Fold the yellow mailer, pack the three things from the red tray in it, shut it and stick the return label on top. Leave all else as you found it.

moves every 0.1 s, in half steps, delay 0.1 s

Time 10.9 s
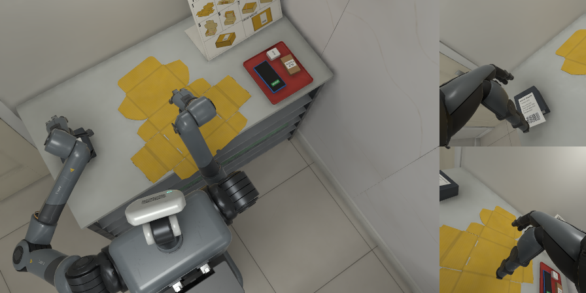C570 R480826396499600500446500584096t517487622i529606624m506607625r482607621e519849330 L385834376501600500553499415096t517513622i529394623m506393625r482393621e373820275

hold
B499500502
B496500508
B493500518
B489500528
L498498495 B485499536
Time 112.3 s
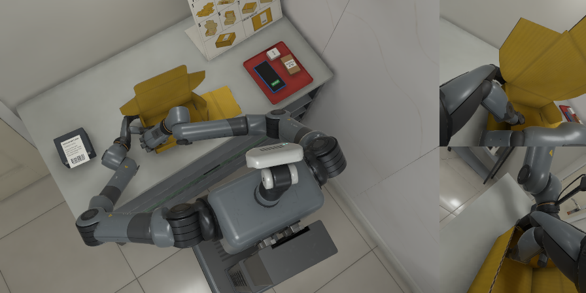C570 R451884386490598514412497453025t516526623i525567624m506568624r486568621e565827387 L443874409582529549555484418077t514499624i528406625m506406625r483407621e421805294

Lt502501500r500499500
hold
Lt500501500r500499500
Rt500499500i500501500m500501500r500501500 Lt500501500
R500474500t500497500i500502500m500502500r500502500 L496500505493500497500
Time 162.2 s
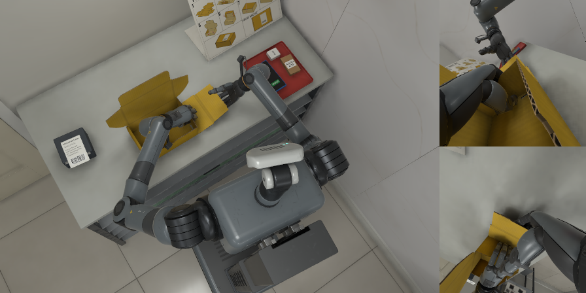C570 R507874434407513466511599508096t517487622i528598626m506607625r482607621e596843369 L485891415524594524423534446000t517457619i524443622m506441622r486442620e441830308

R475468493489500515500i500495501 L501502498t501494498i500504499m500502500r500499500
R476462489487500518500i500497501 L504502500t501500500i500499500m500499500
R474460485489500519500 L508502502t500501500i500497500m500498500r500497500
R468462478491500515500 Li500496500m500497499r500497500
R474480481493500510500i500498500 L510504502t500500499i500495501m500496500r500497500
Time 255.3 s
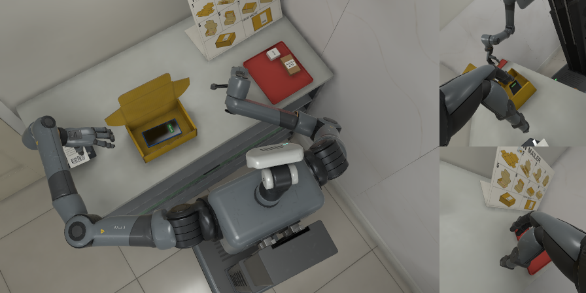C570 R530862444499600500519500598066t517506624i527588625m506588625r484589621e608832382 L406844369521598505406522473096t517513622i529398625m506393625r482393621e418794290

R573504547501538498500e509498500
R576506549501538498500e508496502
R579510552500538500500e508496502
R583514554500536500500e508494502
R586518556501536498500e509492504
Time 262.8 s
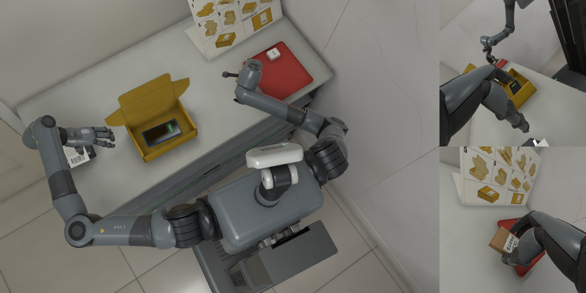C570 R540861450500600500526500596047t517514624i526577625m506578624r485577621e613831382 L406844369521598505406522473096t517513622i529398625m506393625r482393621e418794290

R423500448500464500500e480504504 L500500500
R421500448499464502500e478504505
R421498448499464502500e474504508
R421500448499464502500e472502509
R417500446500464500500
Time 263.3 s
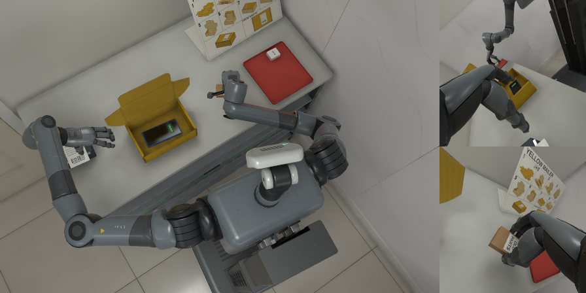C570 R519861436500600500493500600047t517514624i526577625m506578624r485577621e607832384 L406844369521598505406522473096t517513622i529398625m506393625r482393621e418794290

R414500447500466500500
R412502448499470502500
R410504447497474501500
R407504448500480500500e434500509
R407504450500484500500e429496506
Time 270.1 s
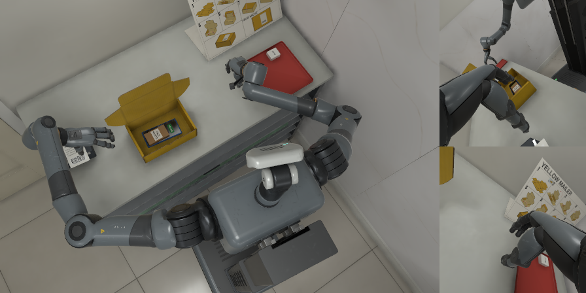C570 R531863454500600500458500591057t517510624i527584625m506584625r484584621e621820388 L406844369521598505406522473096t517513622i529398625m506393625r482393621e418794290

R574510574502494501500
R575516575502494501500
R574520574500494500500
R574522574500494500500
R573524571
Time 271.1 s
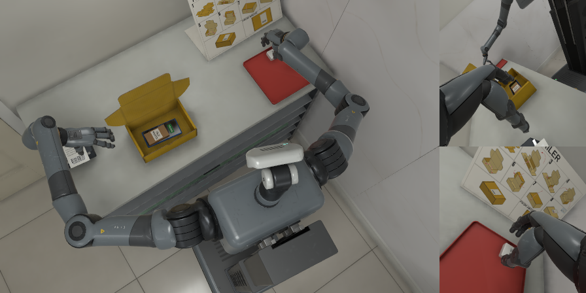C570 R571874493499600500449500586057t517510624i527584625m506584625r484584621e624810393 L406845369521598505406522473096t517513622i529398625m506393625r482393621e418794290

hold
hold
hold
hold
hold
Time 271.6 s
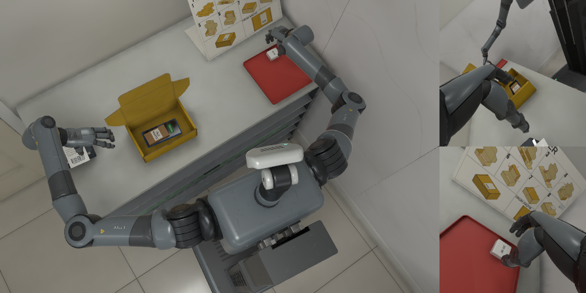C570 R574875497499600500448499586057t517510624i527584625m506584625r484584621e621810396 L406844369521598505406522473096t517513622i529398625m506393625r482393621e418794290

L501500503
hold
hold
hold
R504528502
R505554503
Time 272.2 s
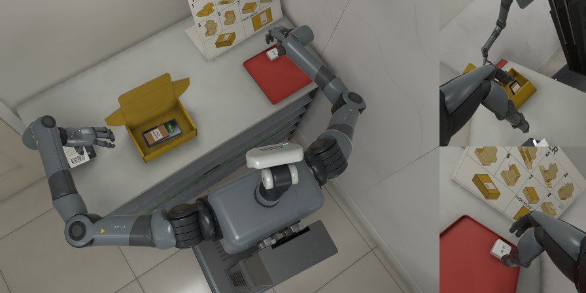C570 R574876497499600500448499586057t517510624i527584625m506584625r484584621e621810396 L406845369521598505406522473096t517513622i529398625m506393625r482393621e418794290

R502554501
R502536501
R507518490
R510506478e526496488 L501498498
R516498475
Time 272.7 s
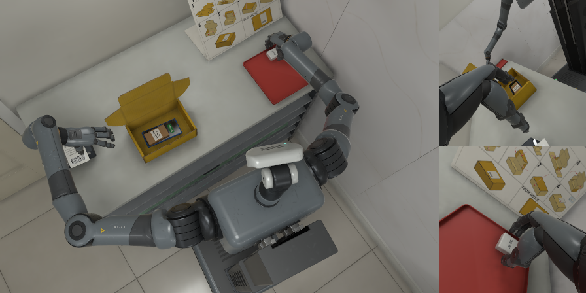C570 R575886497499600500448500586057t517510624i527584625m506584625r484584621e618813395 L406845369521598505406522473096t517513622i529398625m506393625r482393621e418794290

R516498475
R509500485
R503500495
hold
hold
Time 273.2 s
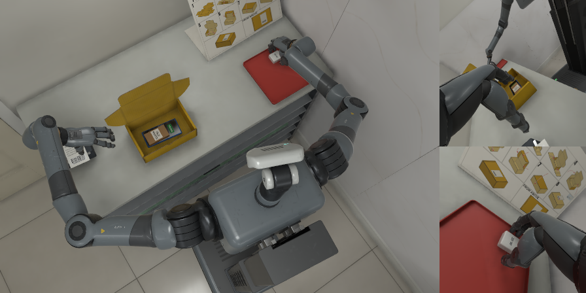C570 R578886492499600500448499586058t517510624i527584625m506584625r484584621e624812392 L406844369521598505406522473096t517513622i529398625m506393625r482393621e418794290

R495502506m500499500r500499500
R492506512500502500500
R493512510
R498514504
R500510500
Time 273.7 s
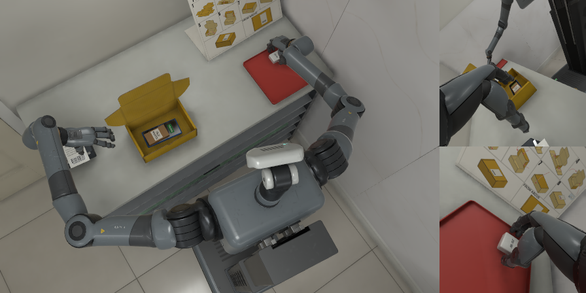C570 R577888494499600500449500586057t517510624i527584625m506583625r484584621e621813393 L406844369521598505406522473096t517513622i529398625m506393625r482393621e418794290

hold
hold
Rt500502500i500497500m500497500r500497500
Rt500505500i500495500m500495500r500495500
Rm500495500r500495500
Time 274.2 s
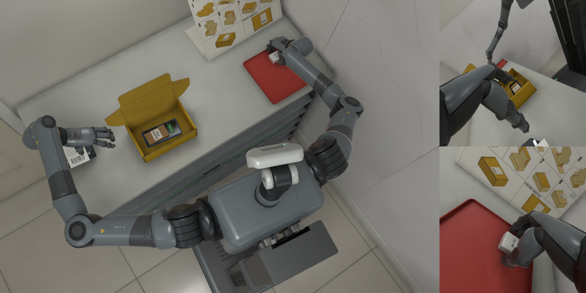C570 R577889494499600500449499586057t517510624i527583625m506583625r484583621e621814393 L406844369521598505406522473096t517513622i529398625m506393625r482393621e418794290

Rt500504500i500495500m500495500r500495500
Rt500504500i500495500m500495500r500495500
Rt500504500i500495500m500495500r500495500
Rt500504500i500495500m500495500r501494500
Rt500504500i500495500m500495500r501494500
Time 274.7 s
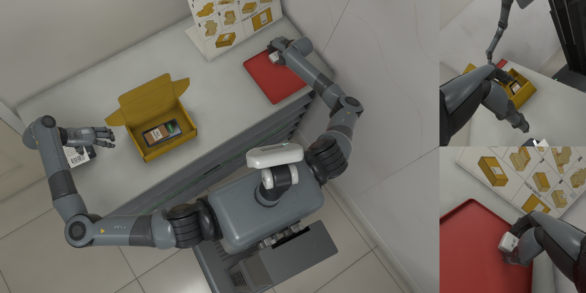C570 R577889494499600500449499586042t517517624i526575625m506575625r485575621e621814393 L406844369521598505406522473096t517513622i529398625m506393625r482393621e418794290

Rt500499500i500495500m500500499r501494500
Rt500504499i500499499m500499499
Rt501511498i500497499m500498499
Rt501517497i500495499m500496499r500498499
Rt501512498i500495499
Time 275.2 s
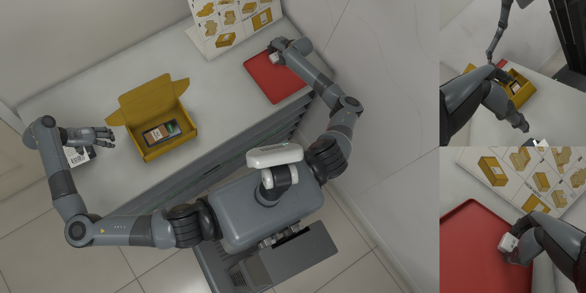C570 R577889494500600500449500586039t517517623i526572624m506573624r485569622e621814393 L406844369521598505406522473096t517513622i529398625m506393625r482393621e418794290

Ri500494499r500497499
Rr500498499
hold
hold
R498470499
R495440496
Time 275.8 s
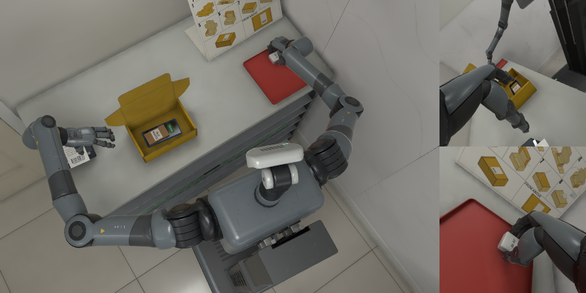C570 R577889494499600500449499586038t517518623i526572624m506573624r485569621e621814393 L406844369521598505406522473096t517513622i529398625m506393625r482393621e418794290

R486418487500502500500t500512498m500496499r500499500
R474412475t500513498i500493499m500495499
R459414461500504500500t500514498i499492499
R446424450500504500500t500516497r500498499
R436450439498504499500t501516497
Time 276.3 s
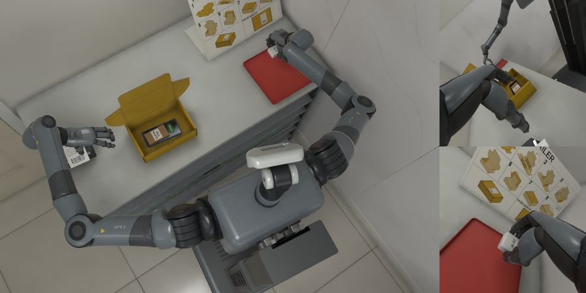C570 R571869489499600501451499587038t517518623i526572625m506573624r485569621e630807391 L406844369521598505406522473096t517513622i529398625m506393625r482393621e418794290

R426472432498506499500m500494499
R421488428500506500500
R419496427499506502500
R420502425499506502500e484524497
R419500427500504500500
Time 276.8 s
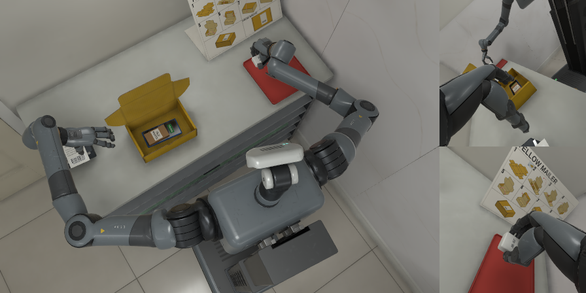C570 R552861471500600500456499590037t516519623i526572625m506572625r485569621e631811388 L406844369521598505406522473096t517513622i529398625m506393625r482393621e418794290

R421498428500504500500
R419500427498506499500
R420502425498506499500
R420500425500506500500
R421500428499506502500
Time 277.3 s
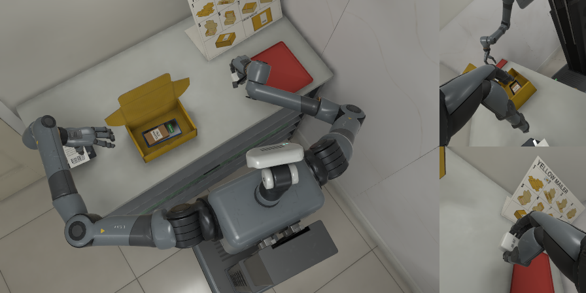C570 R530861451500600500460500592037t516519623i526572625m506572625r485569621e623819388 L406844369521598505406522473096t517513622i529398625m506393625r482393621e418794290

R419500427499504502500e444530507
R419502427500504500500e438526506
R418500429e431526505
R414502433e426524503
R412504437498496499500e422518501
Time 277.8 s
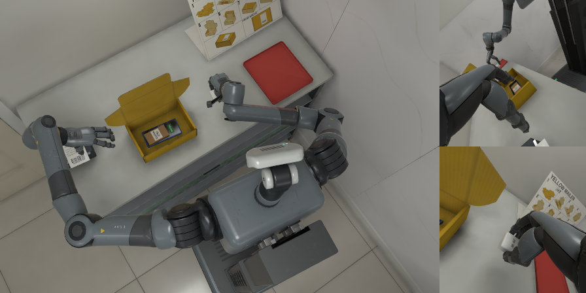C570 R509861431499600501465499593037t516519623i526572625m506572625r485569621e607827389 L406844369521598505406521473096t517513622i529398625m506393625r482393621e418794290

R407506443498492499500e421512503
R407508450499488502500t502516497m500494498r500499500e422506501
R405508453499486502500e423502499
R405508453500484500500e421496498
R403508452500482500500e420494496
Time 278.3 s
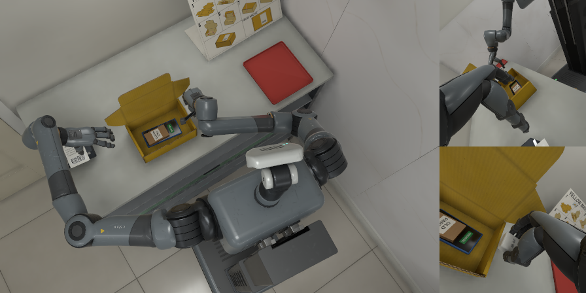C570 R484863416500600500457500590037t517519623i526572625m506572624r485570621e585830389 L406844369521598505406521473096t517513622i529398625m506393625r482393621e418794290

R408506457499484502500e425492491
R444504474e454494494
R482502492501496503500
hold
hold
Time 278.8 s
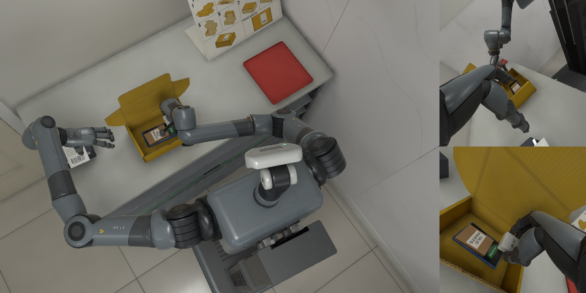C570 R466865407500600500448500585037t517519623i526572625m506572624r485570621e570829388 L405845369521598505406522473096t517513622i529398625m506393625r482393621e418794290

hold
hold
L498502499
hold
L501500498
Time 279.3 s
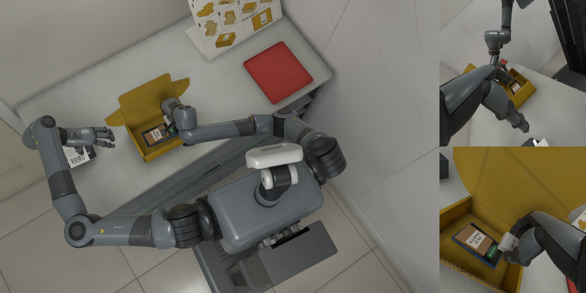C570 R466865407499600500448499585037t517519623i526572625m506572624r485570621e571829388 L406845369521598505406522473096t517513622i529398625m506393625r482393621e418794290

hold
hold
hold
R500536500
R500572500501500498500
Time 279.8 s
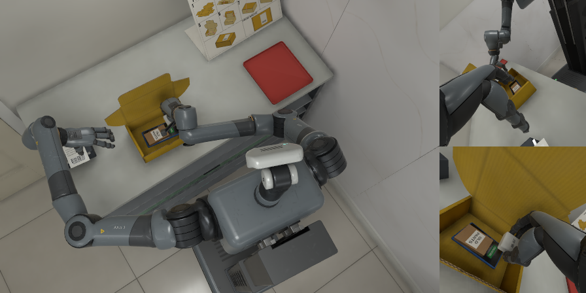C570 R466865408499600500448499585037t517519623i526572625m506572624r485570621e571829388 L406845369521598505406522473096t517513622i529398625m506393625r482393621e418794290

R503586499
R500578500
R500560500
R500536500
R501518498e502498501
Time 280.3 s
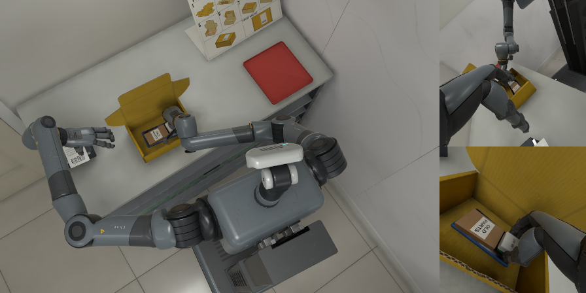C570 R466884408500600500448500585037t517519623i526572625m506572624r485570621e571833384 L406845369521598505406522473096t517513622i529398625m506393625r482393621e418794290

Rt501512499i500494499m500495499r500499500
Rt500504500i500498500m500498500
Rt500499500i500501500m500501500r500501500
Rt500499500i500501500m500501500r500502500
Rt500498500i500502500m500502500r500503500
Rt500498500i500503500m500503500r500503500
Rt500495500i501507500m500506500r499507500
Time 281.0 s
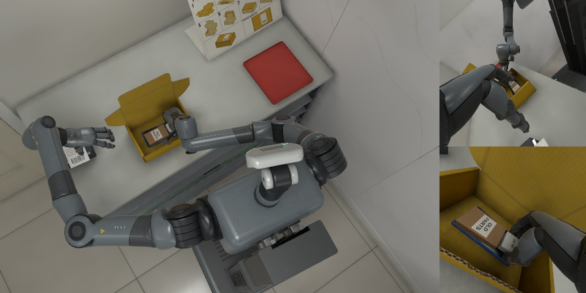C570 R466886407500600500448500585042t517516624i526574625m506574625r485572621e571832384 L406845369521598505406522473096t517513622i529398625m506393625r482393621e418794290

Rt500496500r499508500
Rt500498500m500504500
Ri500501500
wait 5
L502498501
hold
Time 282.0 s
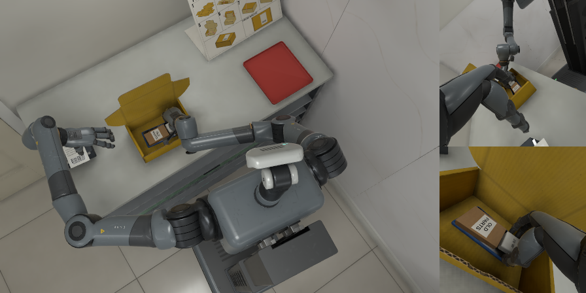C570 R466886407500600500448500585051t517513624i527580625m506580625r484580621e571832384 L406845369521598505406522473096t517513622i529398625m506393625r482393621e418794290

hold
hold
R500496500 L500496500
R500482500e500484500 L500482500e500480500
R500464500e500466500 L500464500e500464500
R502452501e500456500 L500452500e500454500
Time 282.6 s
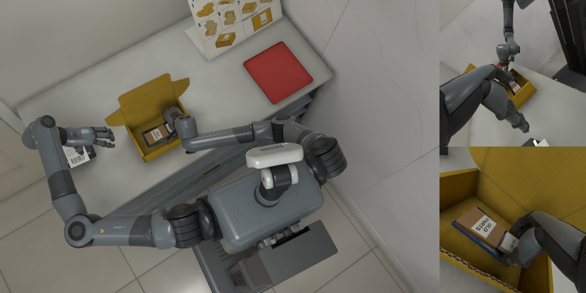C570 R466884407500600500448500585051t517513624i527580625m506580625r484580621e571831384 L406843369521598505406522473096t517513622i529398625m506393625r482393621e418793290

R503450499e502456501 L503450499e500454500
R502456501e500458500 L501456498e500456500
R500470500e499460497 L500470500e502462501
R500486500e499476497 L500486500
hold
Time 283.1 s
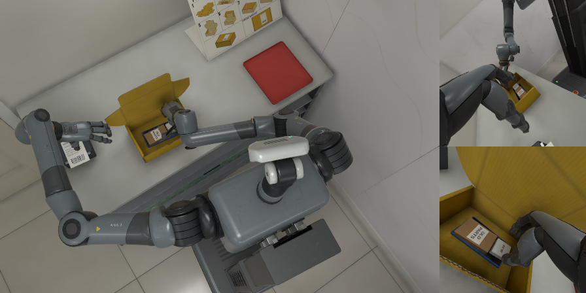C570 R467873408500600500448499585051t517513624i527580625m506581625r484580621e571820384 L406831369521598505406522473096t517513622i529398625m506393625r482393621e418781290

hold
hold
hold
R500456500 L500498500
R500422500
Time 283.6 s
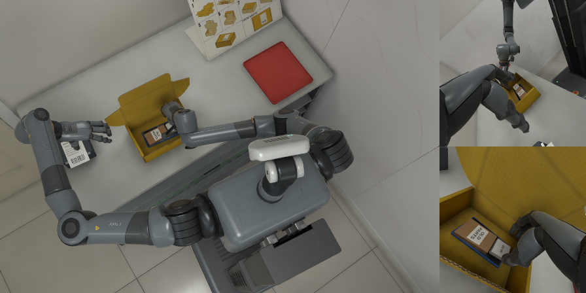C570 R467872407500600500448500585051t517513624i527580625m506580625r484580621e571819383 L406831369521598505406522473096t517513622i529398625m506393625r482393621e418780290

R500440500
R500478500
hold
R500500500
B500500501
B500500511
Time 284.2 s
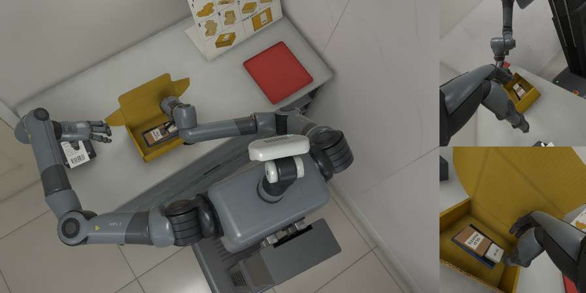C570 R466862407500600500448500585051t517513624i527580625m506581625r484580621e571817385 L406831369521598505406522473096t517513622i529398625m506393625r482393621e418780290

B500500529
R499500497 L499500497 B500500547
L496500494 B500500557
B500500556
R499498497 B500500544
